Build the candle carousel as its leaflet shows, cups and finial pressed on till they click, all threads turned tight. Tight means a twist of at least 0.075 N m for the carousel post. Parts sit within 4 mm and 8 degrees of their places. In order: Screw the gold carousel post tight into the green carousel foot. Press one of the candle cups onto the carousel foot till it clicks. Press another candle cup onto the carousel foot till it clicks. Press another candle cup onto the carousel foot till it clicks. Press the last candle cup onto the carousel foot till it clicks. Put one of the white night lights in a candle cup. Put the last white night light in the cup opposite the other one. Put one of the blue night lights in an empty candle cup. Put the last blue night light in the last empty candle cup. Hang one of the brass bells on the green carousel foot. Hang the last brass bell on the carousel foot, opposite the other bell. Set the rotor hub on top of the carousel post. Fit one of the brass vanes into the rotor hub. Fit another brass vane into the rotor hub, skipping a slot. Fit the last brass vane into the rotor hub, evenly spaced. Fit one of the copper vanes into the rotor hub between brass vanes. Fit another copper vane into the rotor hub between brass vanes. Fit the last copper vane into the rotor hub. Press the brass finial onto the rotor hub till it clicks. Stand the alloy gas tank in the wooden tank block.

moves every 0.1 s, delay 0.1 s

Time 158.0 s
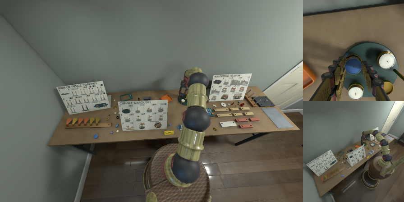C552 R589719445501600501600499498036e564598356

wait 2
R499499498
R500499498500500501500
R500501498
R500503499
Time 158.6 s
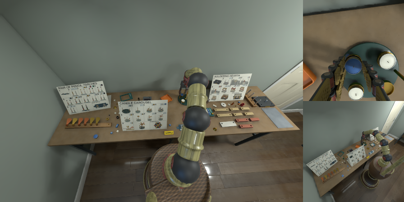C552 R589719445500600501600500498036e565598356

R499504498
R499504498
R499504498
R499504499
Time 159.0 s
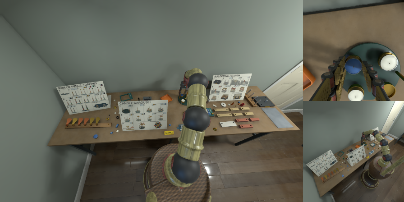C552 R589721445500600501600500498036e565599357

R500498498
R500498499
hold
R499498499
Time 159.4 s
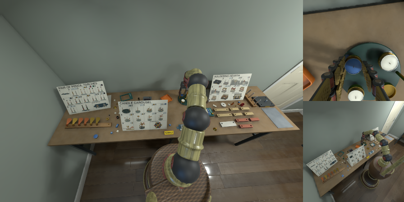C552 R590722445500600501600500498036e565600357

hold
hold
R499498498500500500512
hold
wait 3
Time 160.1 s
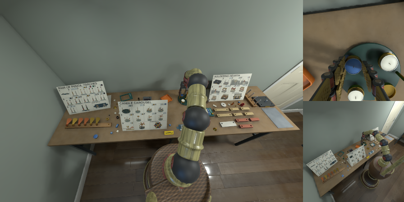C552 R589722445500600501600500498037e565599357

hold
R500496499
R500489499
R500478499
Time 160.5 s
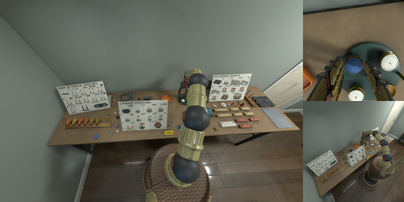C552 R589722445500600501600500498048e565599357

R499462499
R498448498501500500508
R492439497
R483440494500499500500
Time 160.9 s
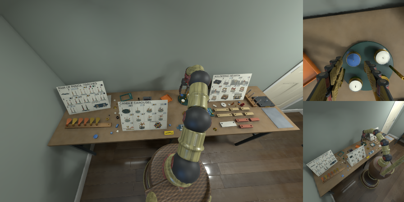C552 R589708445500600501600500498048e564591353

R464455490499496500500
R447474485499493500500
R437488482499492500500
R436492481499492500500
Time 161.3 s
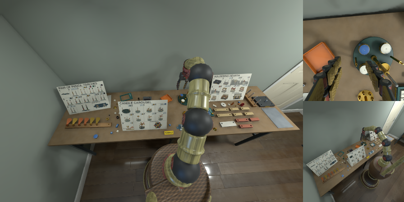C552 R576690442500600502600500503056e556577347

R437494481499492500500
R437494481500492500500
R436494481500492501500
R436494480499492501500
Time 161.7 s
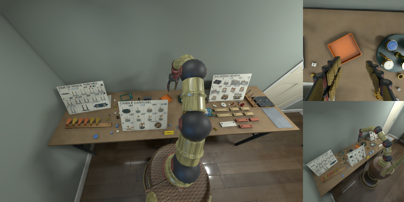C552 R550688435501600501599499515056e544569341

R436495481499492501500
R436495481500492501500
R436494481500492501500
R436494481499493501500
